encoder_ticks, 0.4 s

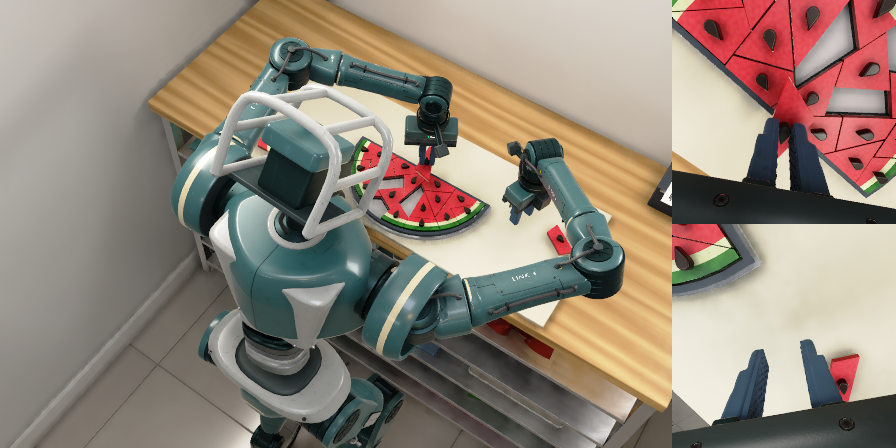R joints 103 45 -113 94 -82 76 -26, 493 -238 80, 0 1 -100, 95 -31 0, 30. L joints 96 12 -101 80 98 -81 -81, 490 3 95, 0 -1 -100, -53 85 -1, 11. Torso joints 418. Base. Camera -519 -471 1521, 44 32 -84, 58 -81 0
3219,2564,766,3122,1120,2911,1754,30,3142,2179,904,2957,3161,1123,1129,11,418,0,0,2048

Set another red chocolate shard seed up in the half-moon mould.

3192,2622,759,2999,1125,2909,1591,30,3129,2203,902,3140,3124,1141,1114,8,418,0,0,2048
